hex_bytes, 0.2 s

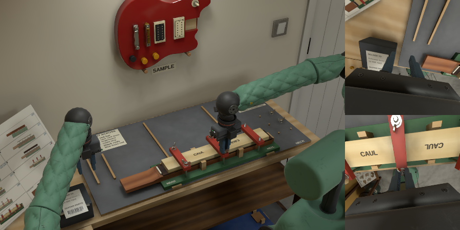R 188 1042 1264, 0 100 0, 84 0 54, 13. L -315 1016 1131, 0 100 0, 90 0 43, 38. Base. Camera 1150, -1 57 82, 100 1 0

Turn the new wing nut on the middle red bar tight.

800800800801802811BB2804801802800800800A81800800800
